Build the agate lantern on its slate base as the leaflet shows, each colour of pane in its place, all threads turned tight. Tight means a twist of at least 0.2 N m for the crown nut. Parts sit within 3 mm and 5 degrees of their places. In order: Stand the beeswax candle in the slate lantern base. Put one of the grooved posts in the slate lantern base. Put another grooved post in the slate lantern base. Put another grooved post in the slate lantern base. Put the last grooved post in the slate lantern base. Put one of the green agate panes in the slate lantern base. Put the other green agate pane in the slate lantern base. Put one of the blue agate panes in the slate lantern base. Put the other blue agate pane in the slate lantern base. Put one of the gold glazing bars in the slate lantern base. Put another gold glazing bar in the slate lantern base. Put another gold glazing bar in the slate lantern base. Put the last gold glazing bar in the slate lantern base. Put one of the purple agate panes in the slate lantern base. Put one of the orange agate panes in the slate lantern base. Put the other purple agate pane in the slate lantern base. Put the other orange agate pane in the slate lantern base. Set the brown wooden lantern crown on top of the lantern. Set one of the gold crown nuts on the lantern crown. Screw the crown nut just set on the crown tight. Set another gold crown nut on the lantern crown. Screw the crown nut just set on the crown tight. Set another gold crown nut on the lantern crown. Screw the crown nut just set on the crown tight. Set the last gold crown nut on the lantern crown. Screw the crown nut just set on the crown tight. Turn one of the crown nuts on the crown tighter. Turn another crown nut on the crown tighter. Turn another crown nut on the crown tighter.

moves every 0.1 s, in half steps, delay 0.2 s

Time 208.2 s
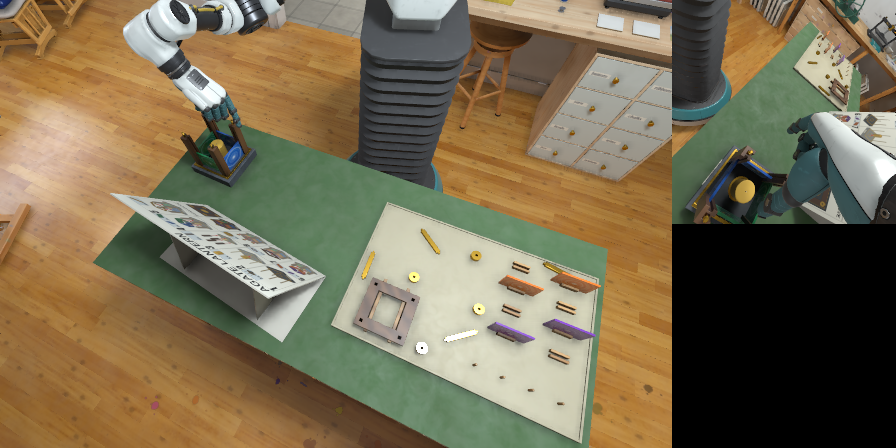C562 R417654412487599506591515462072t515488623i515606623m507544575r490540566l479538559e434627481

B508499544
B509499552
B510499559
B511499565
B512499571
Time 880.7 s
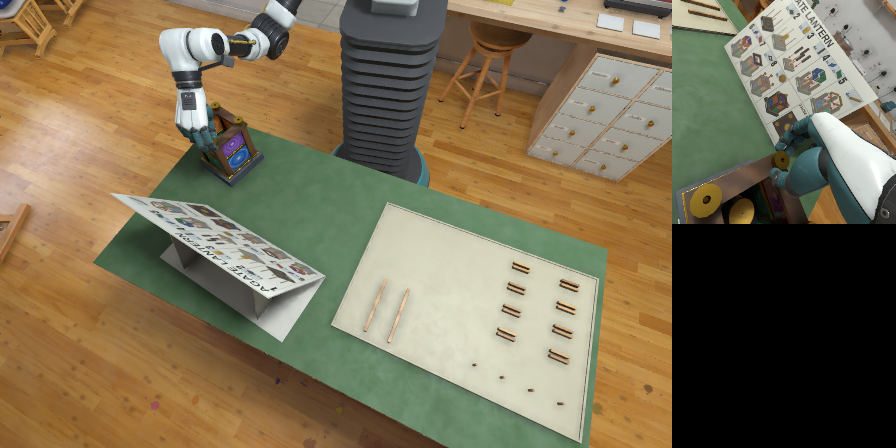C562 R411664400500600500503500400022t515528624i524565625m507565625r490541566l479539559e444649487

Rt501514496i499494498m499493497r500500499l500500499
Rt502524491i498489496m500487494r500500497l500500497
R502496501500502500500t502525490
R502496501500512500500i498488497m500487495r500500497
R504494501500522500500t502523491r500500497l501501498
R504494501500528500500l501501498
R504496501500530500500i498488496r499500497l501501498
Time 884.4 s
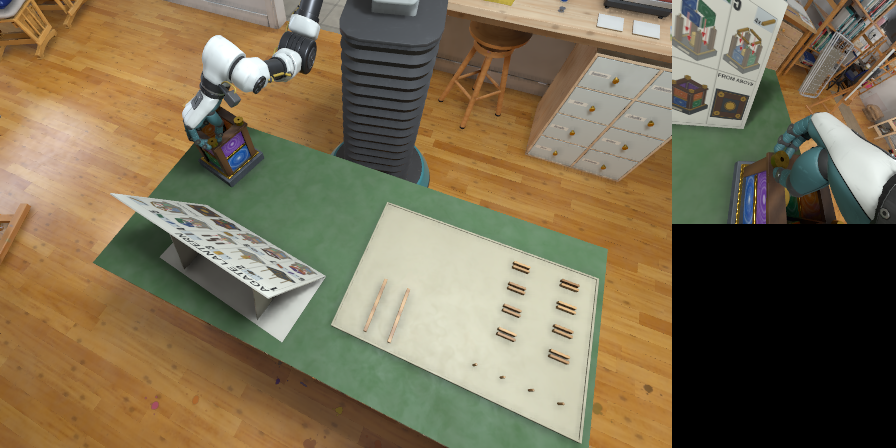C562 R411664400500600500410500457015t512531624i525562625m506562625r490543556l478542551e466653473

R502496499500510500500
R504494499500512500500
R504494499500512500500t515535483i496483493
R502496499500510500500
R502494499500510500500
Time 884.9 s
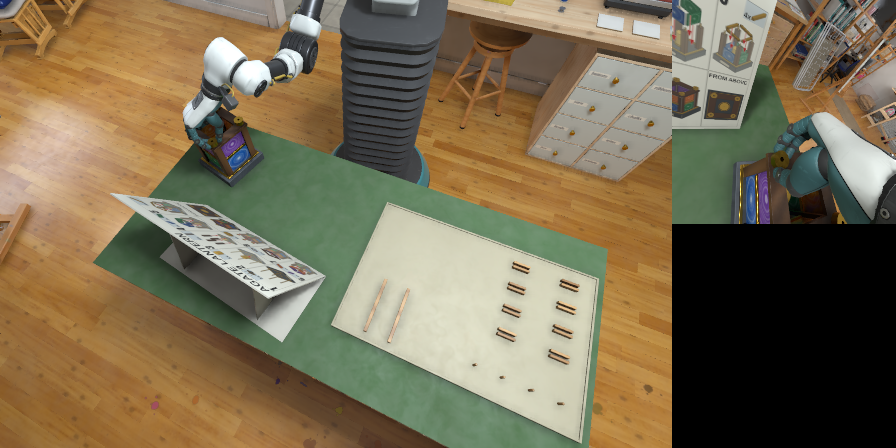C562 R411664400500600500406500465015t512531624i525561625m506562625r490543556l478542551e467652472

R504496501500498500500
Rt516535483i495481492m500488494
hold
hold
hold
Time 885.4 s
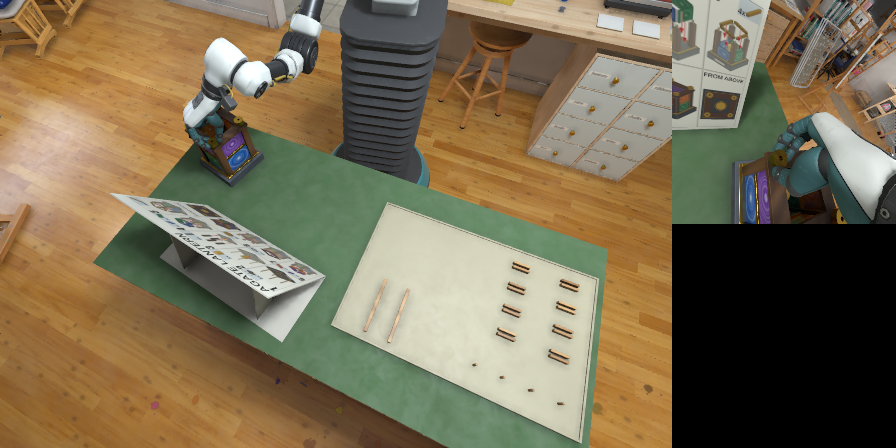C562 R411664400500600501406500467014t514532624i525563625m505558624r490543556l478542551e467652472

hold
R502496501500500500500
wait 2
Rt514534483m500491495
Rt510523491i498486495m500494497
Rt502506498i499497499m500499499
Rt500499500i500501500m500502500
Rt500497500i500503500m500504500
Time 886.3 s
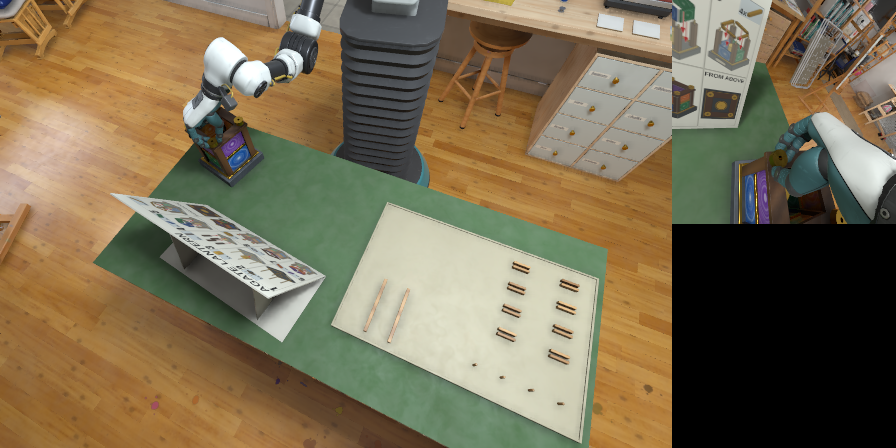C562 R411664401500600501406500466014t515532624i523564625m505557623r490543556l478542551e467652472

Rt501493500i500506500m500507501r500500501l500500501
Rt502490500i500511500m501513501r500500503l500498504
Rt501491500i500507500m501514501r500497505l501497504
Rt500496500i500502500m501508501r500498506l500499504
R503496503i500498500m501502501r500499503l500500502
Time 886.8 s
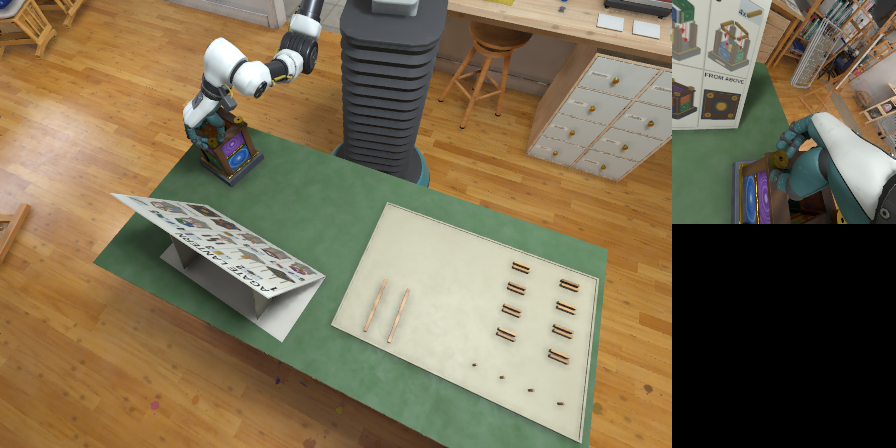C562 R411664400500600501406500467029t515524624i523571625m505566624r490542557l478541552e467652472

Rr500500502l500500502
Rt500501501r500500502
Rm500499500l501500502
Rr500500502
R502488501t500502500m500499500r500500503l501500503
R502460499t500501500i500499500l500500502
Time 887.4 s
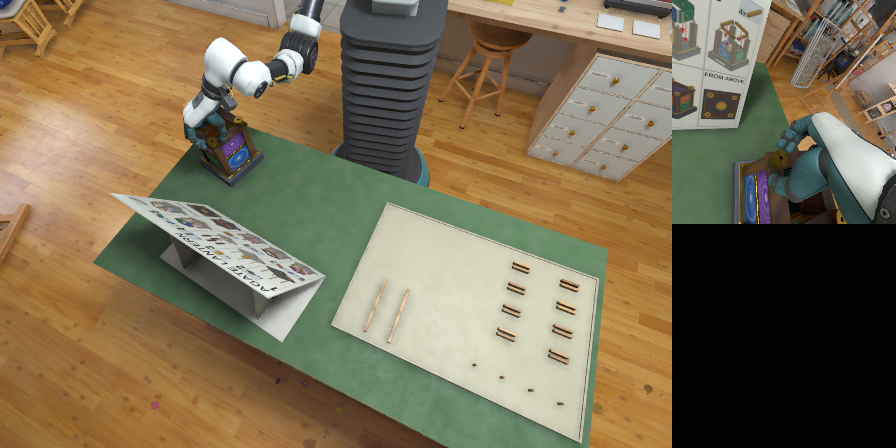C562 R411664400500600501406500467037t515520624i523573625m506573625r490540563l478539557e467652472

R503434503498494499500
R502426520498474499500
R499434537500452500500
R497456545500442500500
R496472547500438500500
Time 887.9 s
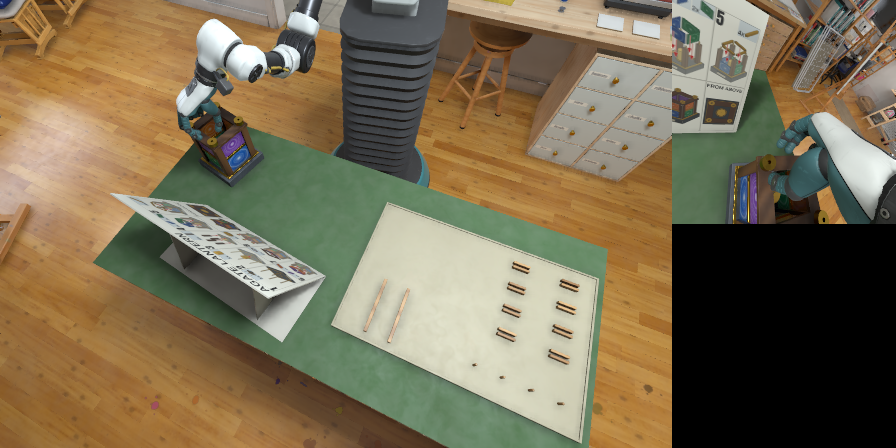C562 R411653401500600500409500459035t515522625i523572625m506572625r490540566l478540559e464650470

R496486547500436500500
R496490547500436500500
R499494546498436499500
R500498546499436498500
R500502546501436498500l500499500
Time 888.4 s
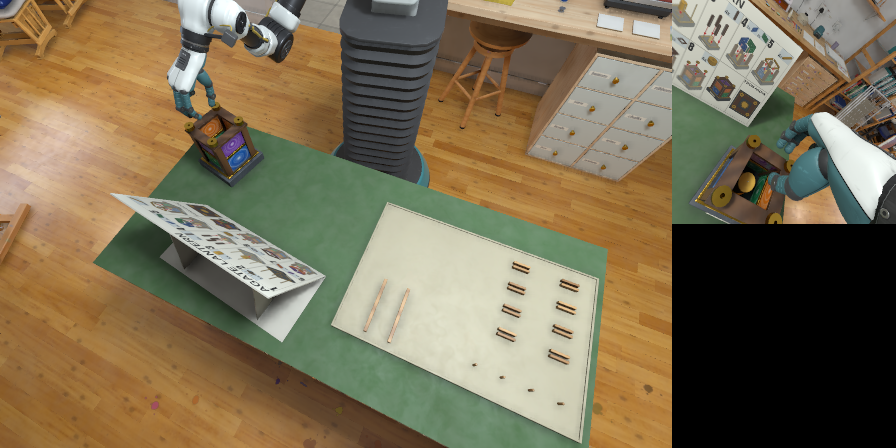C562 R409647413499600500444500417035t515522625i523572625m506572625r490540566l478540559e444651489

R499504546499438498500
R499508546499438496500
R499514546499438496500
R497528543499440498500
R497540537499448498500
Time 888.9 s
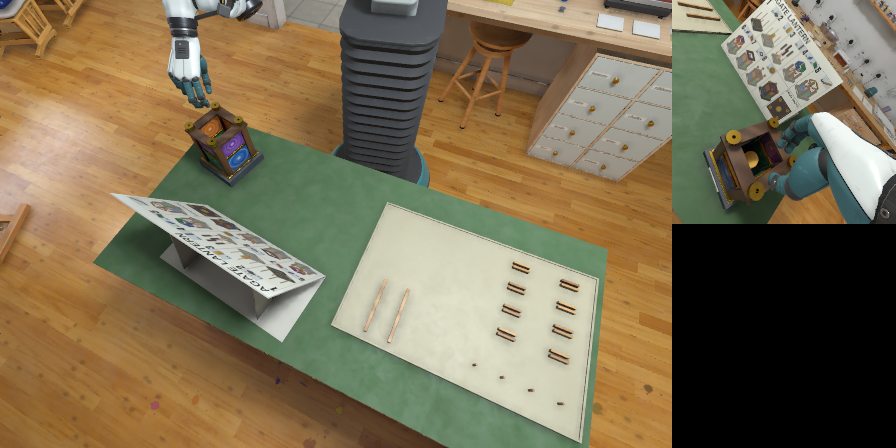C562 R408649425499600501499501400035t515522625i523572625m506572625r490540566l478539559e422635520

R497548522499468498500
R499550510498486499500
R501542502
R502528501
R502512501
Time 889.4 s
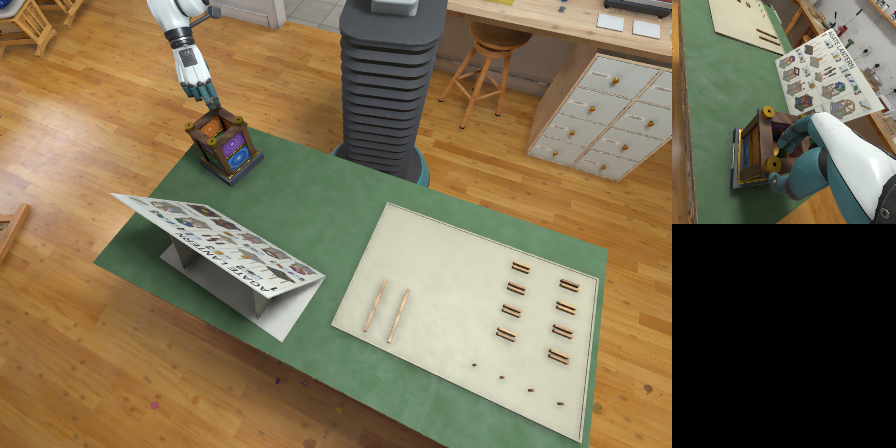C562 R407660433500600500537500407035t515522625i523572625m506572625r490540566l478539559e417624531

hold
hold
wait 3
R501498498
hold
hold
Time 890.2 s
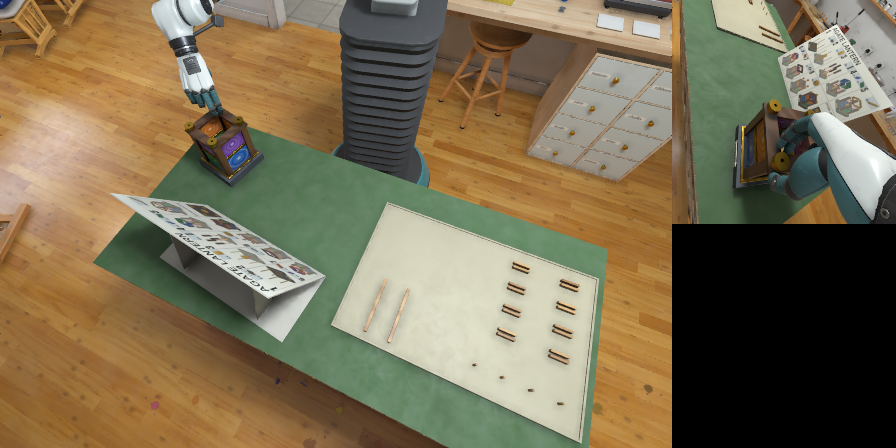C562 R407664433500600499537499407035t515522625i523572625m506572625r490540566l478539559e418627531

hold
R503494503
hold
R503496503
hold
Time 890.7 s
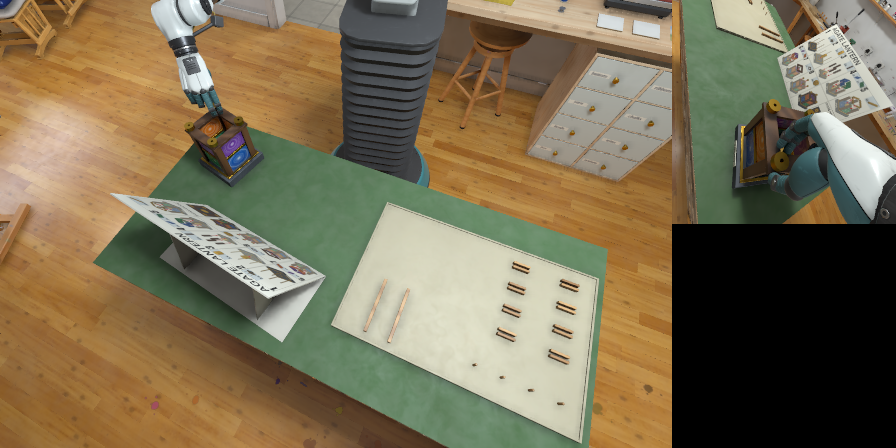C562 R407664433500600499537499407035t515522625i523572625m506572625r490540566l478539559e418627531

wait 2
Rt500506500i500496500m500495500
hold
R499496502t500506500i500496500m500495500
Rt500505500i500496500m500495500
Rt500505500i500496500m500495500
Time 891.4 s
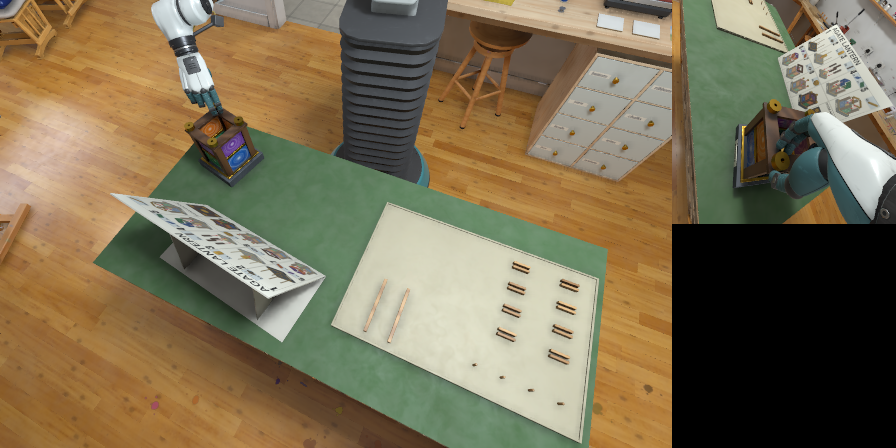C562 R407664433500600500537499407028t515526625i523569625m506569625r490540566l478539559e418626531

Rt500505500i500496500m500495500
Rt500500499i500498500m500499500
Rt501514495i499494498m500494497r500500499l501501499
Rt503527489i498488496m499488494r500500497l501501497
Rt504536484i498483494m499483492
Rr500500497
R504496499i498483494r500500497l500500498
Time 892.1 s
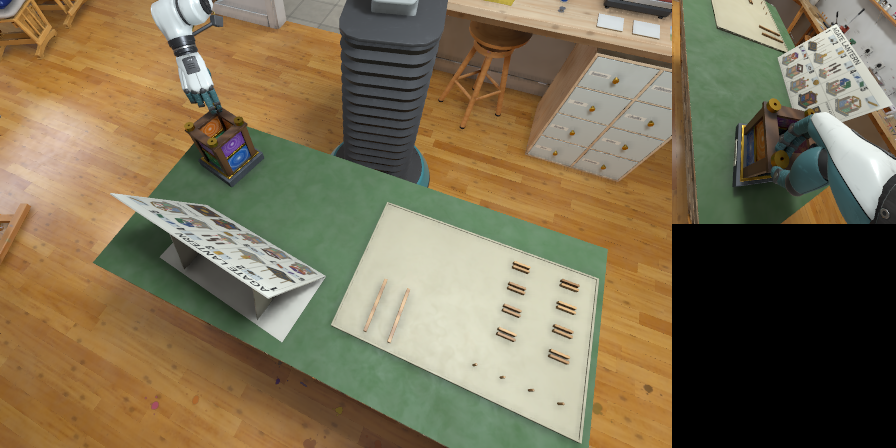C562 R407664434500600500537500407017t515531624i523564625m506563625r490540565l479539558e417626532

Rl500500498
Rr500500497l500500498
Rr500500497l501501498
hold
Rr500501497l500501498
hold
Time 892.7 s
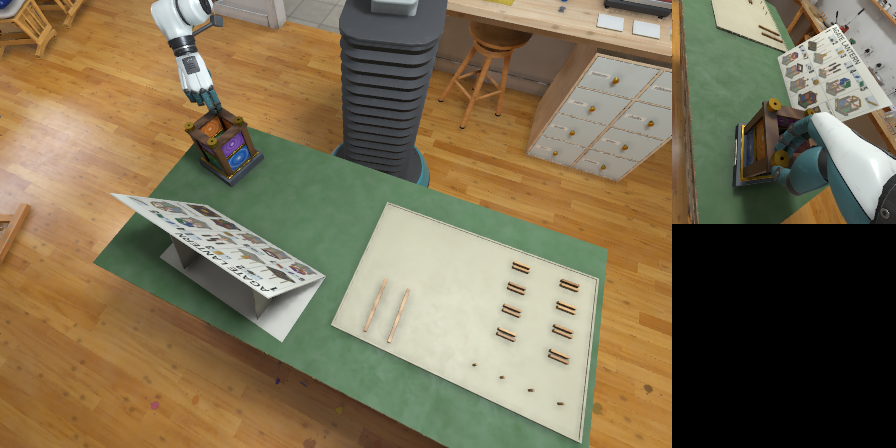C562 R406664434500600500537499407016t515532624i524564625m506562625r491540560l479540554e418626532

hold
R504496499500506500500t506534485r499501499l500501499
R504496499500516500500
R504496501500526500500
R504496499500528500500t506534484r500501499l500500499
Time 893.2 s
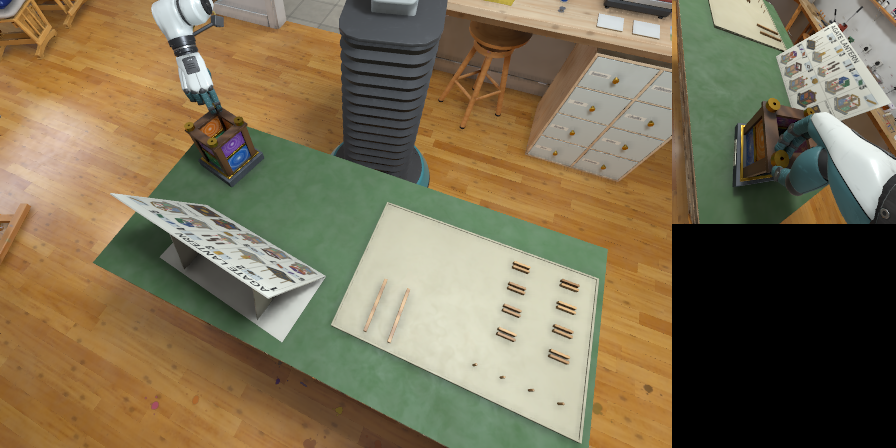C562 R406664434500600500534500406016t514532624i524563625m506562625r490541557l478541552e417626532

R504496499500528500500
R504496499500530500500
R504496499500530500500
R504496499500528500500
R504496499500528500500
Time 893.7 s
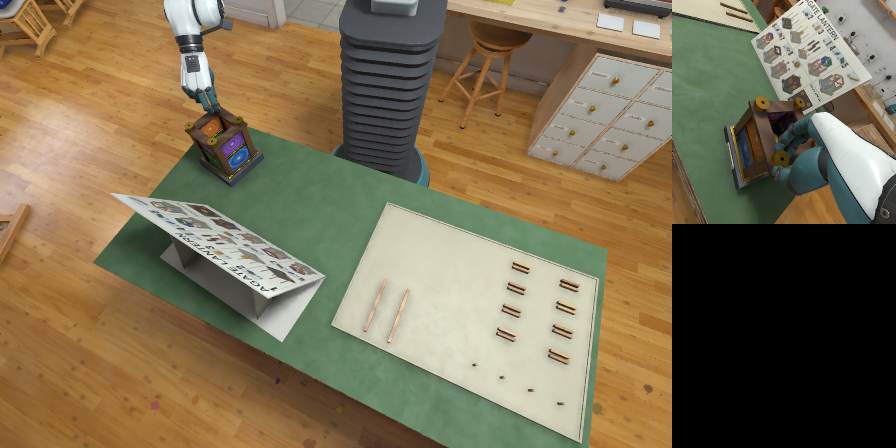C562 R407664434500600500508500400015t513532624i524563625m507563625r490542556l478542551e416620537

R504496499500528500500
R502496499500528500500t510534484m499483492r500501500
R502496499500530500500
R502496499500530500500
R502496499500530500500
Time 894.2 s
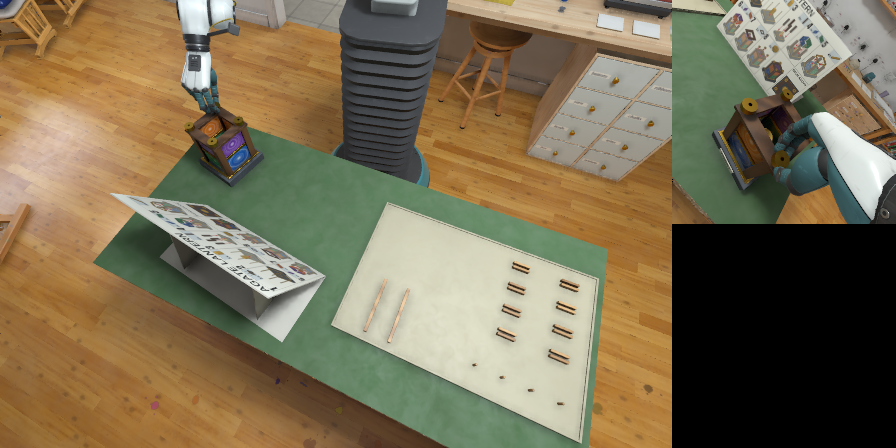C562 R407664434501600500483500401015t512532624i524563625m507563625r490543556l478542551e416619538

R502496499500528500500t512534484
R502496499502528501500
R502496499502530501500
R502496499500530500500
R502496499500526500500
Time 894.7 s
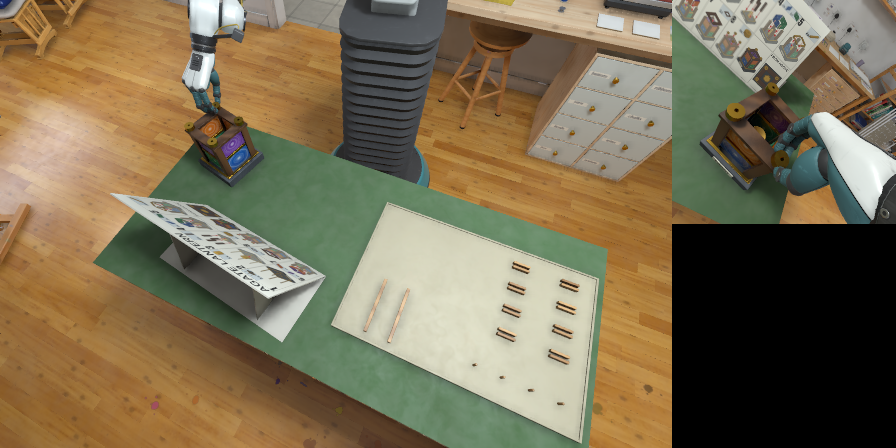C562 R407664434501600500458500409015t512532624i525562625m508563625r490543556l478542551e421632536

R502496499501518502500t514534483
R502496499502512501500
R502496499500510500500
R502496499500510500500t516535483i496484493m498482491
R502496499500512500500
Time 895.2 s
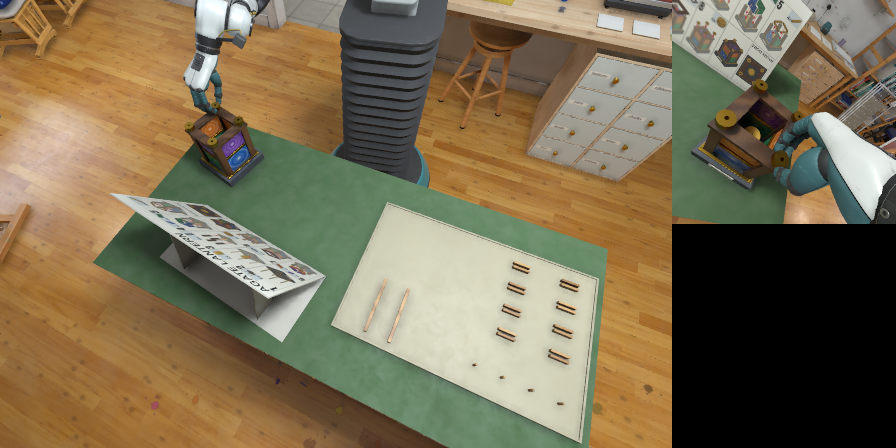C562 R407664434501600500443500418015t511532624i525562625m508563625r490543556l478542551e426643530

R502496499502512501500
R502496499502510501500
R504496499500510500500t517535483i497484494m497482491
R504496499500512500500
R502496499500512500500
